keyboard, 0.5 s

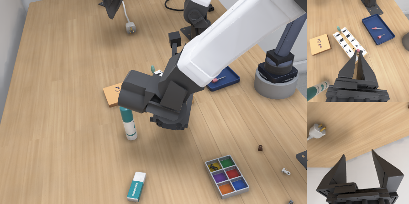R -164 411 892, -58 81 -7, -7 -14 -99, 75. L 6 463 578, 4 64 77, 97 17 -19, 8. Camera 540, -8 66 75, 99 11 0

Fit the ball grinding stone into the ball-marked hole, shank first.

L> f4 x8
